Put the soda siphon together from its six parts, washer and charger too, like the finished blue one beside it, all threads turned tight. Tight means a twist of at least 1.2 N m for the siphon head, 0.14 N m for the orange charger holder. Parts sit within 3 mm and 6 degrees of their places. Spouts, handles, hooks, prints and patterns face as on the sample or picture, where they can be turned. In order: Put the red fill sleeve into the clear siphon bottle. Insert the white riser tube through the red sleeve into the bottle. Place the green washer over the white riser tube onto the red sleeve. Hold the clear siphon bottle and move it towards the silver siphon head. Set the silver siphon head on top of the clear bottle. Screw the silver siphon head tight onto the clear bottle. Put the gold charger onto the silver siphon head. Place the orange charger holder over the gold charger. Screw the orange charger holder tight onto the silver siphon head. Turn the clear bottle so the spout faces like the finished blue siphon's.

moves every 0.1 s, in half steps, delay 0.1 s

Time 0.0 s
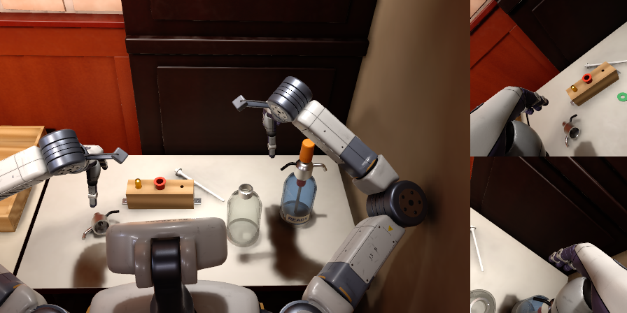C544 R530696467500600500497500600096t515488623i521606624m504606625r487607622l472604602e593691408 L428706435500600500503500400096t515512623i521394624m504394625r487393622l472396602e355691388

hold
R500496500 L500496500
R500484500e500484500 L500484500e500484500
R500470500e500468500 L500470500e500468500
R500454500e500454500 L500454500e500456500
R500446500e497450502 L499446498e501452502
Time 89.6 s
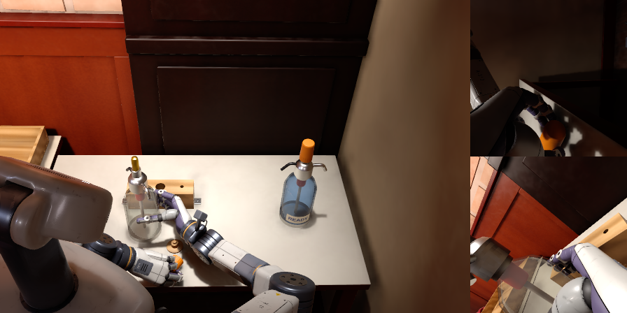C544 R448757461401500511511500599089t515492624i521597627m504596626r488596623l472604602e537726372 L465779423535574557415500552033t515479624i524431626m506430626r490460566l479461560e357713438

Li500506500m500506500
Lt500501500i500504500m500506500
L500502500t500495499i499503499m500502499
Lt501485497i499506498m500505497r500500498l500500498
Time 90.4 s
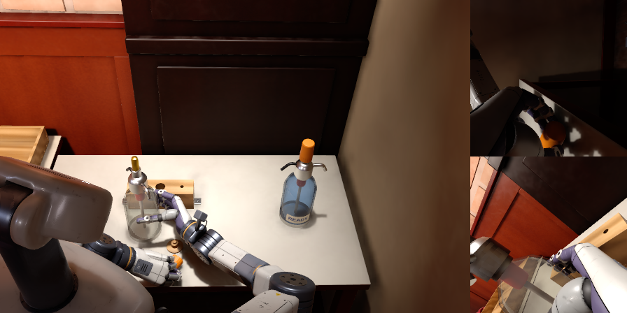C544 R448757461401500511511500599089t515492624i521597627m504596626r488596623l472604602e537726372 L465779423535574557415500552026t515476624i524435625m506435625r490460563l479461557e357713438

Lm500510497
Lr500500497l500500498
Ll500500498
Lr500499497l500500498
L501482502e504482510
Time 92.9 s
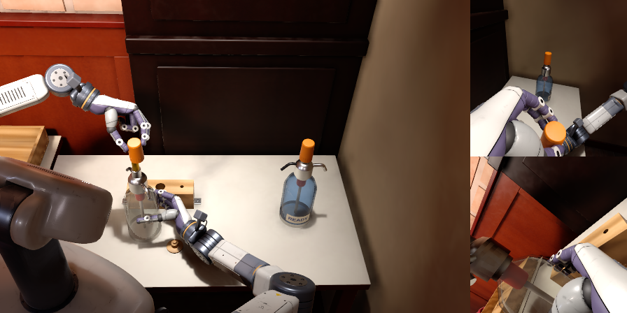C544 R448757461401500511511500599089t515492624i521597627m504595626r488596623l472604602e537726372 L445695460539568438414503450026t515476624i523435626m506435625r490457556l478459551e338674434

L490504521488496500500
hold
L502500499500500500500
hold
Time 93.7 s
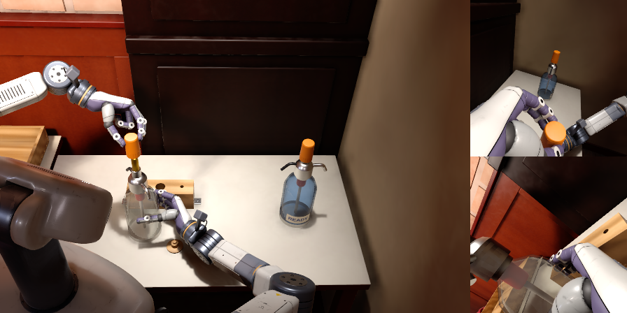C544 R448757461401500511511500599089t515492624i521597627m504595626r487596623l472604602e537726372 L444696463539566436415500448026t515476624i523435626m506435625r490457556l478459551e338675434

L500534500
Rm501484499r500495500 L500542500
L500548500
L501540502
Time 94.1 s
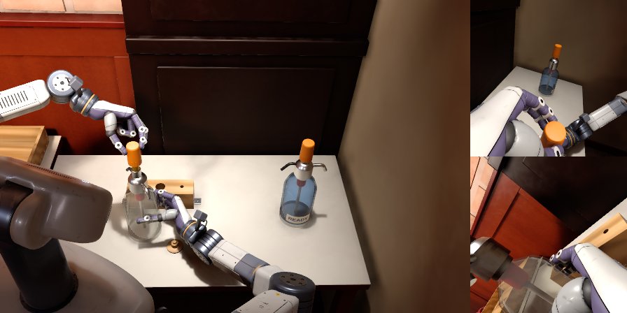C544 R448757461401500511511500599089t515492624i521597627m504595626r487596623l472604602e537726372 L445703462539566436415500448026t515476624i523435626m506435625r490457556l478459551e338675434

L500528500
L500518500
L500516500500504500500
L504510502500528500500
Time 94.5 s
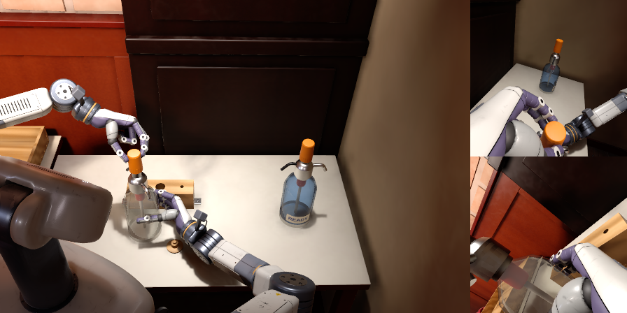C544 R448757461401500511511500599089t515492624i521597627m504596626r487596623l472604602e537726372 L445709462539566436415500448026t515476624i523435626m506435625r490457556l478459551e338678434

L509504504500556500500
L513502501500572500500
L513502499500576500500
L512500497500576500500
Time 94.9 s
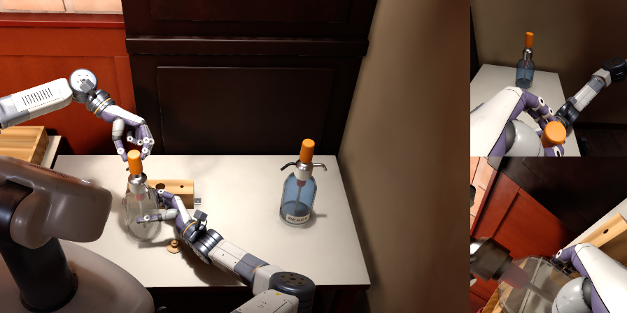C544 R448757462401500511511500599089t515492624i521597627m504596626r487596623l472604602e537726372 L445710463508566426401500489026t515476624i523435625m506435625r490457556l478459551e356680444

L511500495500572500500
L508502497501548502500
hold
L499500498
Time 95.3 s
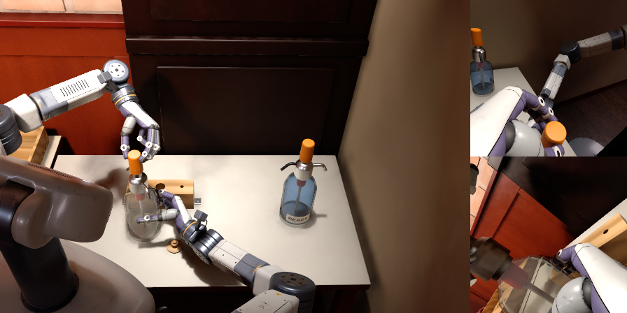C544 R448757462401500511511500599089t515492624i521597627m504596626r487596623l472604602e537726372 L446710462483566427403500523026t515476624i523435625m506435625r490457556l478459551e371681450

hold
L499500498498500501500
hold
hold
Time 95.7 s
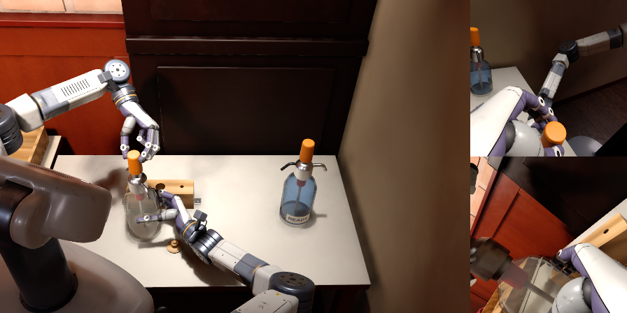C544 R448757462401500511511500599089t515492624i521597627m504596626r487596623l472604602e537726372 L445710462482566427403500523026t515476624i523435625m506435625r490457556l478459551e372681450

Lt500489498i500505499m500505499
Lt501500500i500501500m500501500
Rt500527503r500494501 Lt500502500i500498500m500498500
Lt500504500i499496500m500496500
Lt500509500i500487500m500487500r500501502l500501501
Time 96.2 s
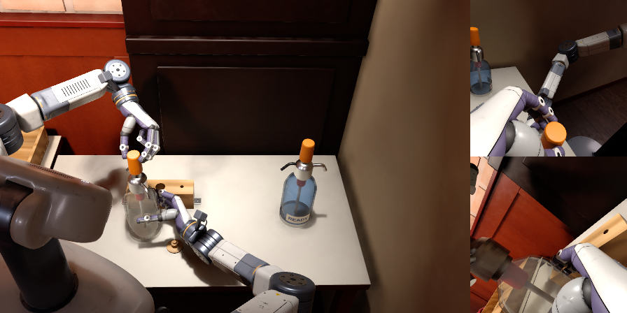C544 R448757462401500511511500599089t515492624i521597627m504596626r487596623l472604602e537726372 L446710462482566427403500523030t515479624i523434626m506434625r490457556l478459551e372681450

Lt500510500i500487500m500484500r500503503l500502505
Lt500505500m500490500r500502506
Li500497500m500497500r500501504
Lt500498500r500500503
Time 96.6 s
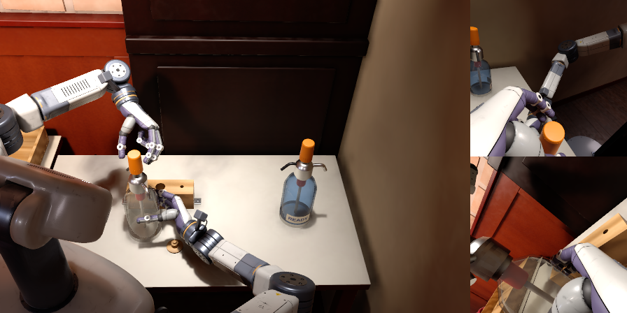C544 R448757462401500511511500599089t515492624i521597627m504596626r487596623l472604602e537726372 L445710462482566427403500523052t515487625i523421626m506419626r490460560l478461555e372681450

Lr500500502l501500502
L502492506r500500502
L503474512r500500502
L506456517503496501500t500497500i500502500m500502500r500500503l500500502
L505446516507490503500t500492499i500504499m500504499r500500501l500500501
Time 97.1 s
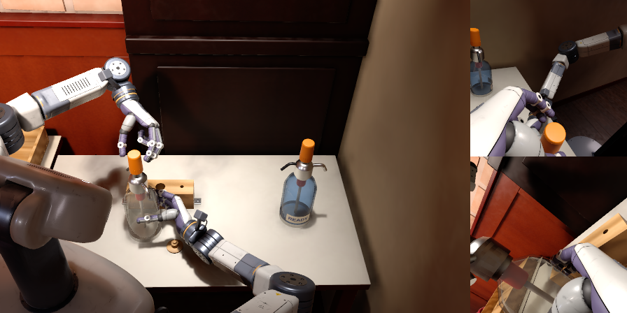C544 R448757462401500511511500599089t515492624i521597627m504596626r487596623l472604602e537726372 L446708463482566427403500523050t515486625i523421626m506420626r490460563l479461557e373680450

L500442512516478506500t500497500i500502500m500502500r500500502l500500502
L496440505526462512500t500492499i500505499m500505499r500500499l501500500e438448480
L493438497537446517500t500503500i501500500m501500500r500500501l500500501e413438468
L492438491541438519500t500503500e407438458
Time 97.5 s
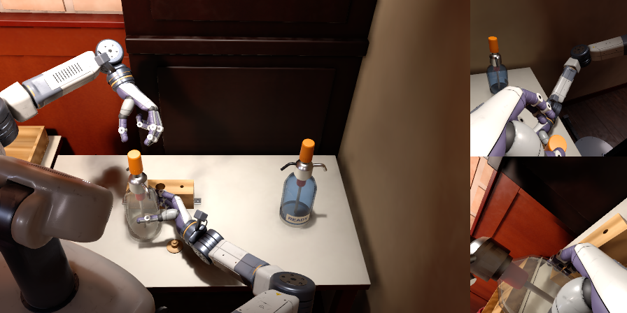C544 R448757462401500511511500599089t515492624i521597627m504596626r487596623l472604602e537726372 L447697466489573432401493508041t515480624i523424625m506424625r490460565l479461559e369673449

L492448484543434520500e411446453
L491466475543434520500i500499500m500499500e418454450
L491494470543432520500e432462453
L493524474543434520500
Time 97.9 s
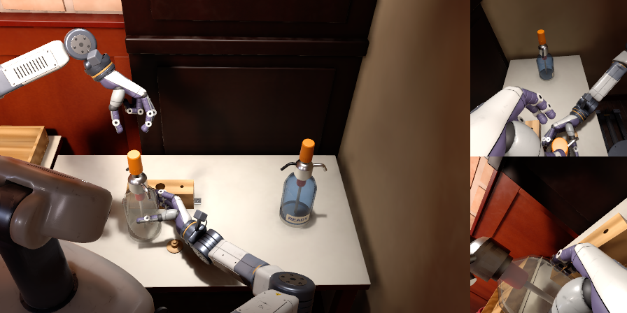C544 R448757461401500511511500599089t515492624i521597627m504596626r487596623l472604602e537726372 L445687464504589455409484462044t515483624i524424625m507423625r490460566l478461560e351661440

L496548483543436520500
L501558490541436519500
L503552493536444515500
L502538496527458513500
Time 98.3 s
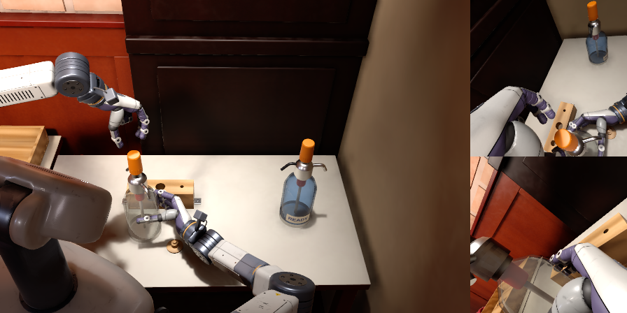C544 R448757461401500511511500599089t515492624i521597627m504596626r487596623l472604602e537726372 L444697461504599489442493419045t515483624i524424625m507423625r490460566l478461560e346655435

Rt499527503r501495500 L502522499517462508500
L501512502508452505500e541470512
L501504502503434501500e558460513
L501500502500412500500
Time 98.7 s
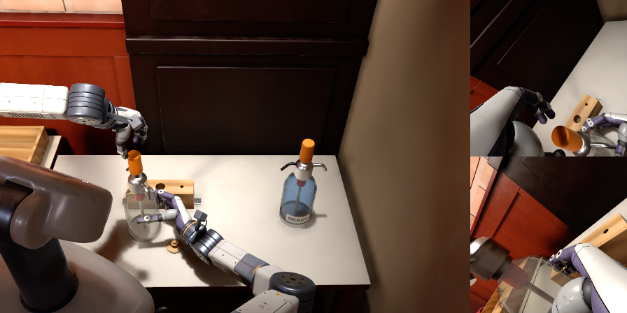C544 R448757461401500511511500599089t515492624i521597627m504596626r487596623l472604602e537726372 L444701461500600500470500405045t515483624i524424625m507423625r490460566l478461560e354650437

L503500501500398500500
L503502501498392501500e606456518
L502502499498390501500e608444502
L502498499498390501500e605434486
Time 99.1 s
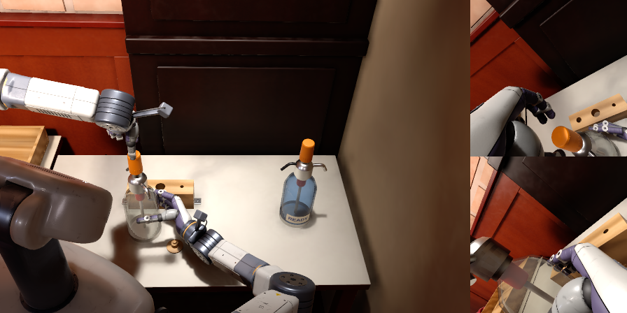C544 R448757461401500511511500599089t515492624i521597627m504596626r487596623l472604602e537726372 L445701461501600500528500404045t515483624i524424625m507423625r490460566l478461560e368644440

L500498500499390503500e601436476
Rr501494501 L501498502501390502500e591456480
L501500502500414500500e566474484
L501500502500454500500
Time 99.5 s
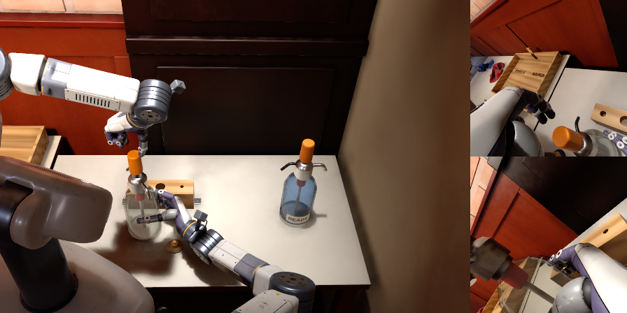C544 R448757461401500511511500599089t515492624i521597627m504596626r488596623l472604602e537726372 L445701461500600500590500457045t515483624i524424625m507423625r490460566l478461560e391631436

L498500501
hold
hold
L503518501t500499500
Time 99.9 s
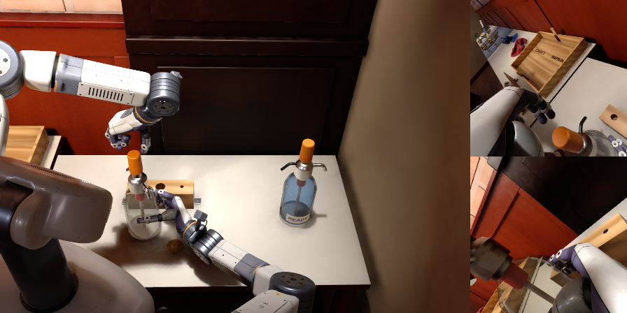C544 R448757461401500511511500599089t515492624i521597627m504596626r488596623l472604602e537726372 L445701461500600500595500469045t515483624i524424625m507423625r490460566l478461560e392631436

L503534501t500495500i500502500m500502500r500500499l501500499
L503542501t500498500r499500500l501500500
L503536501t500496500
L503522501t500496500i500504500m500504500r500500501
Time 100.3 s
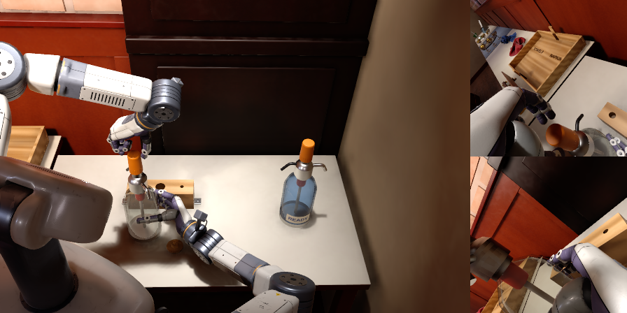C544 R448757461401500511511500599089t515492624i521597627m504596626r488596623l472604602e537726372 L445706461500600500595500469040t515480624i524425625m507424625r490460566l479461559e393633437

Li500505500m500504500
Lt500496500m500504500
L500500500t500497500i500504500m500504500
Lt500497500i499500500m500504500
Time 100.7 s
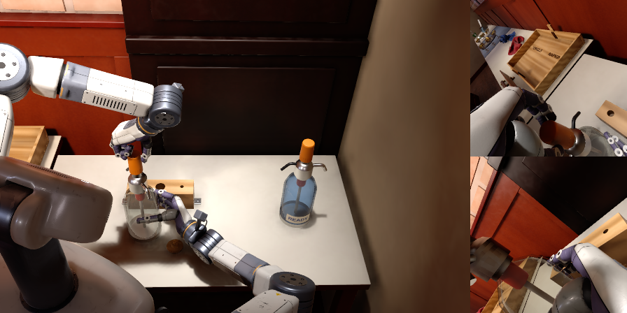C544 R448757461401500511511500599089t515492624i521597627m504596626r488596623l472604602e537726372 L445709461500600500595500468032t515476624i524429625m507429625r490460566l479461560e394634438

R500500500 Lt500497500i500499500m500499500
Lt500496500i500499500m500499500
Lt500498500i500502500m500502500
Lt500494498i499505499m500506499r500500498l500500498
Lt501489497i499508499m499508498r500500497
Lt501492498i499505499m500506498l501500497
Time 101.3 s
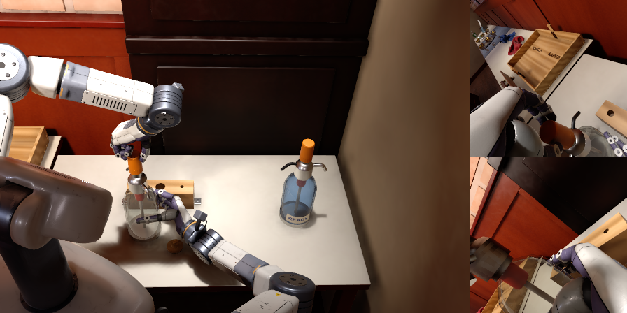C544 R448757461401500511511500599089t515492624i521597627m504596626r488596623l472604602e537726372 L445709461500600500595500468028t515473624i524430625m507430625r490460565l479461559e394634438

Li500504499r500500497
L502502499r500500497l501499497
Rt500527503r500495501 Lr500500497
L500502500500504500500r500500497l500500498
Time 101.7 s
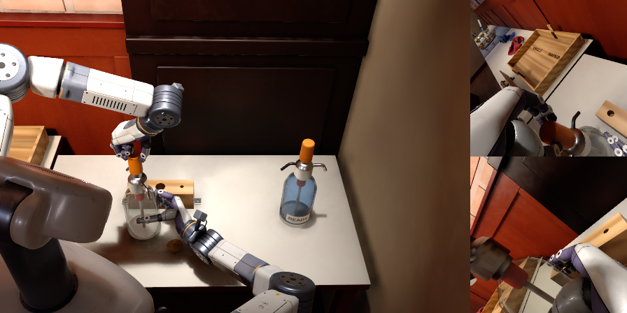C544 R448757461401500511511500599089t515492624i521597627m504596626r488596623l472604602e537726372 L445709461500600500595500468027t515473624i524431625m507431625r490460562l479460555e394634438

L500502500500506500500t501491498r500500497l500500498
L500502500500510500500t501490497i499505499l500500498
L503502501500520500500t500488497m499506498r500499498l500499498
L501502502499556498500i499506499r500499498l500499498
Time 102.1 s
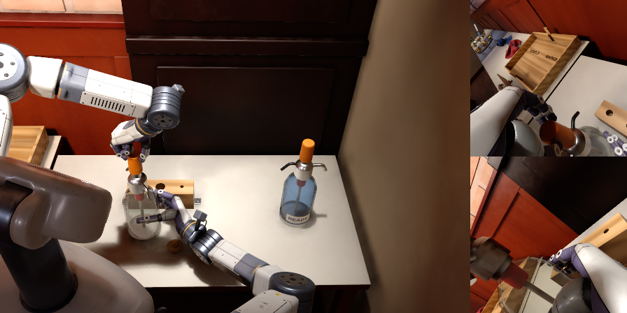C544 R448757461401500511511500599089t515492624i521597627m504596626r487596624l472604602e537726372 L445709461500600500592500461026t516472624i524431625m506431625r490460558l479460553e393634438

L500502500499594498500e438490492
L497504499500618500500r499499499l500499499
L497504499500624500500e399506491
L500504500500624500500
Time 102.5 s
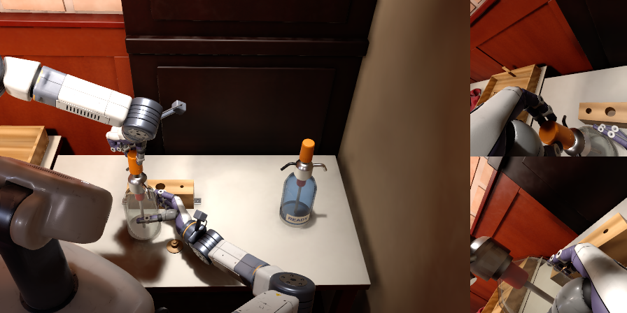C544 R448757461401500511511500599089t515492624i521597627m504596626r487596624l472604602e537726372 L445709461500600500543500410026t516472624i524431625m506431625r490459557l478458551e377634437

L500502500500624500500r500498499
L500504500500622500500e373554483
L498504501499618498500
L499504503499610498500e406558479
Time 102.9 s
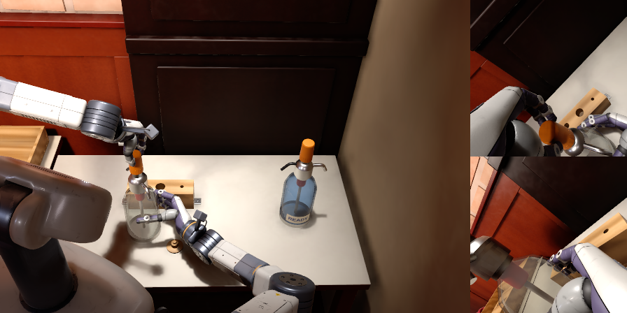C544 R448757461401500511511500599089t515492624i521597627m504596626r487596624l472604602e537726372 L445709461499600500462499408026t516472624i524431625m506431625r490457556l478458551e354643434

L499504503501600497500
L500504504501592497500
L502504503499588498500e467560504
L502504503498588501500t499488497e486574519
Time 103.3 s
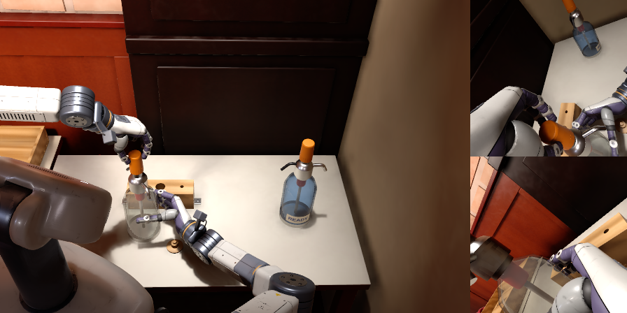C544 R448757461401500511511500599089t515492624i521597627m504596626r487596624l472604602e537726372 L445709461500600501417500445026t516472624i524431625m506431625r490457556l478458551e344651432

L499504503498590501500e500580526
L499504503497594499500
L499504503497598499500
Rt498527503i501495501r500496500 L501504502497608499500
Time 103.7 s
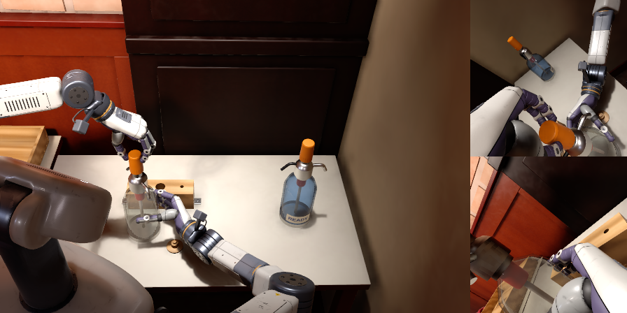C544 R448757461401500511511500599089t516492624i521597627m504596626r487596624l472604602e537726372 L445709461499600501401499512026t515472624i524431625m506431625r490457556l478458551e346665438

L503504501497618499500
L506504501497624499500e597510548
L506504501497624502500
L504504500498626504500e614500537
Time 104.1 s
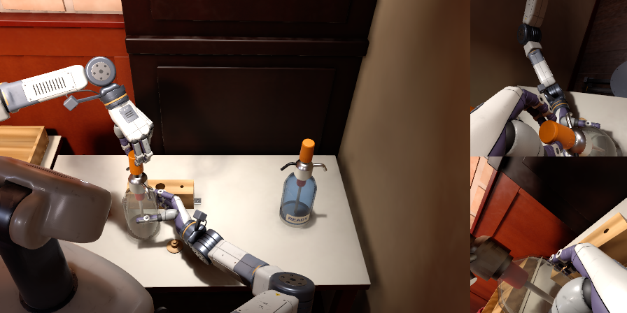C544 R448757461401500511511500599089t515492624i521597627m504596626r487596623l472604602e537726372 L445709462501600501433499574026t515472624i524431625m506431625r490457556l478458551e357668444

L503504498497626502500
L502504499498626501500t498488497m501506499e607488519
L503504501499620503500t498491498i499505499m501505499e593458505
L503502501499578503500t499496500i500502500m500502500
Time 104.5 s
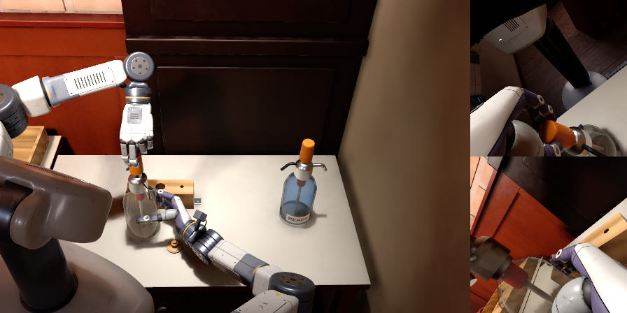C544 R448757461401500511511500599089t515492624i521597627m504596626r487596623l472604602e537726372 L445709462502600501513499599026t515472624i524431625m506431625r490457556l478458551e378668450

Lt500501500i500499500m499499500e527476497
L500502500499498503500t500502500i500497500m499497500
L500502500499484503500t500504500i500495500m500495500
L500502500498448501500t500504500
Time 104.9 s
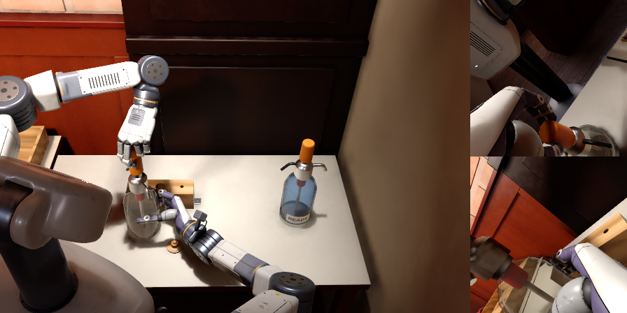C544 R448757462401500511511500599089t515493624i521597627m504596626r487596623l472604602e537726372 L445709462500600501532499595032t515475624i524428625m505428625r490457556l478458551e385662450

L500500500500408500500i500497500m500498500e434502492
Ri499495501r501495501 L497500499500382500500t500503500i500499500r500501502l500501501
L497498499499376498500t500503500r500502506l500502505e395498477
L499498498499374498500m501499500r500501504l500501504
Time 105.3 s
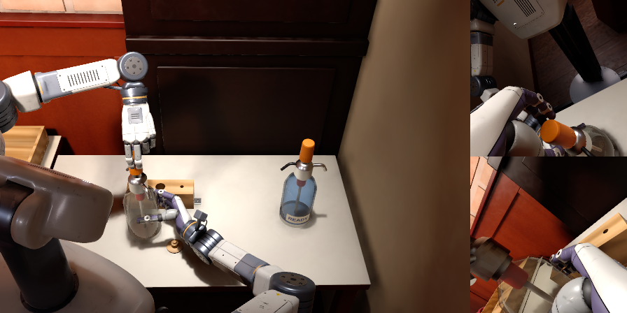C544 R448757462401500511511500599089t515492624i521597627m504596626r488596624l472604602e537726372 L445710462499600501462499593038t515479624i524426625m505426625r490458558l478459553e369662447

L499498498499374498500t500502500r500503504l500501503e390490458
L499498498499376498500r500502504l501502503
L499498498499380498500
L501498497501390497500l501501503e433478455
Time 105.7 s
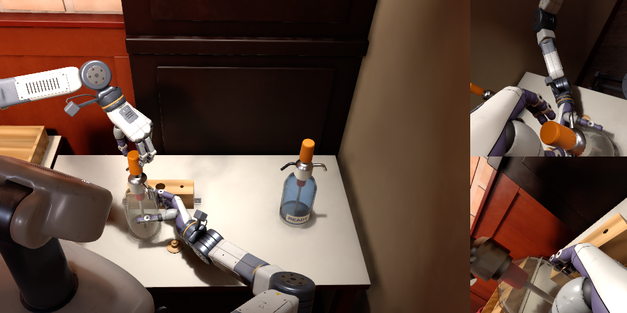C544 R448757461401500511511500599089t515493624i521597627m504596626r488596624l472604602e537726372 L445710462499600500406499533040t515481624i524426625m507425625r490461564l479462557e350661439

L502498499501402497500r500499502
L502498499501410497500
L502500499500412500500l500499501e488460477
L502500499500414500500
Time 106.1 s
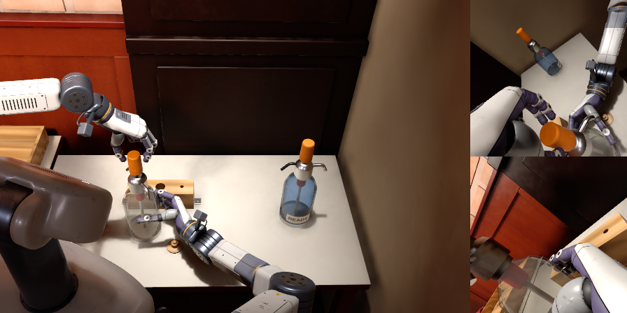C544 R448757461401500511511500599089t515492624i521597627m504596626r488596624l472604602e537726372 L445709461500600500403500476040t515481624i524426625m507425625r490460565l479462559e343656434

L502500499500414500500e511488502
L502500499500408500500e521518522
L499500503500402500500e539522535
L502500503502394499500
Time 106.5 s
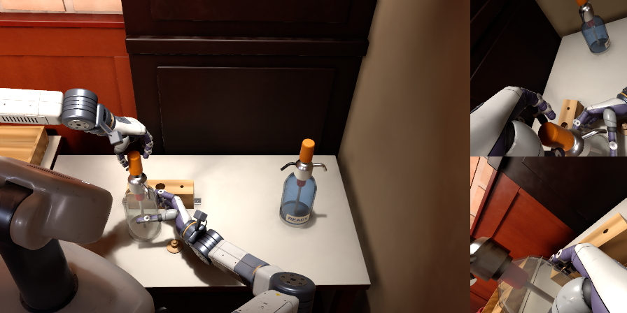C544 R448757461401500511511500599089t515492624i521597627m504596626r488596624l472604602e537726372 L445709461499600500434499425040t515481624i524426625m507425625r490460566l479461559e345653433

L503500501500384500500
L503500501500378500500e615450531
L503500501501374502500e627442521
Rt500527503r500496500 L501500502501374502500e627450514
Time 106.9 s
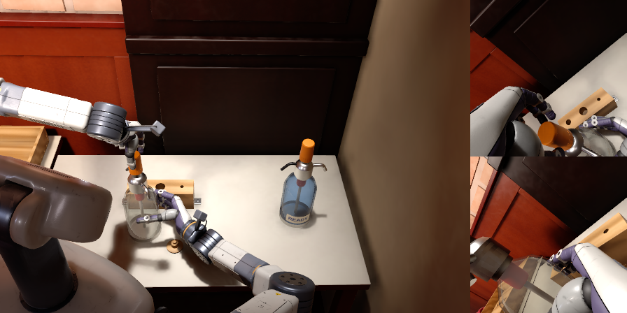C544 R448757461401500511511500599089t515493624i521597627m504596626r488596624l472604602e537726372 L445710461501600500507500400040t515481624i524426625m507425625r490460566l479461559e361649440

L500500500499376503500t500499500i500501500m500501500e619460505
L500500500498376501500t500495500i500505500m500505500e610460494
L500500500498374501500e603462487
L503496501498402501500t500496500i500505500m500505500
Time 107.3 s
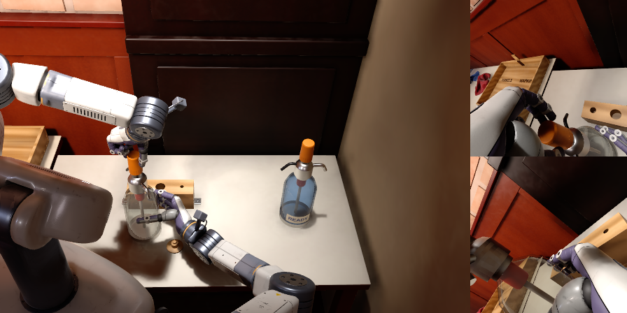C544 R448757461401500511511500599089t515492624i521597627m504596626r487596623l472604602e537726372 L445710461501600500580500440035t515478624i524428625m507428625r490460566l479461559e384640441

L503498501498452501500t500496500i500505500m499500500
L500500500500486500500t500496500i499500500m499500500
Lt500496500i500499500m500499500
Lt500496500
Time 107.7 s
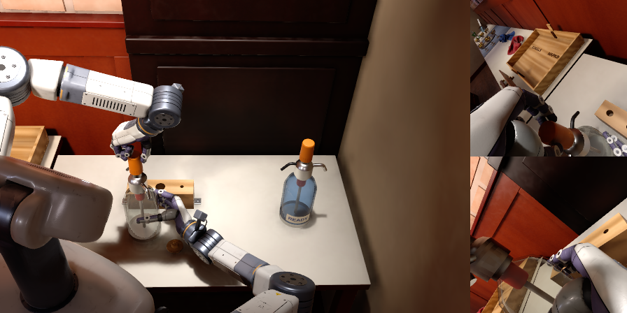C544 R448757462401500511511500599089t515493624i521597627m504596626r487596623l472604602e537726372 L445709461500600500595500469029t515474624i524431626m506429626r490460566l479461559e393638440

L502500499498502501500t500499499i500503499m500502499
L499500498498504501500t500494498i499507498m500505498r500500499l500500499
L497500499500506500500t501489497i498509498m500508498r500500497l501500497
L497500499500510500500t501487496
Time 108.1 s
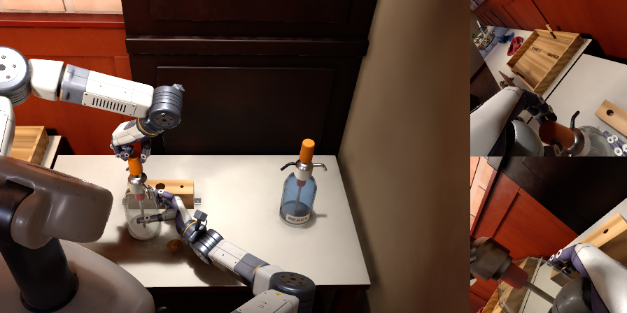C544 R448757462401500511511500599089t515493624i521597627m504596626r487596623l472604602e537726372 L445709461500600500594500467027t515473624i524432625m506430625r490460565l479461558e392638440

L499500498500524500500t501489497i499506499m500505499r500500497l501499497
L499500498500560500500t500491498i499505499m500503499r500500497l501500498e467488493
L499500498500598500500l500500498
L497500499500620500500t499490498i499506499m500504499r500500497l500500498
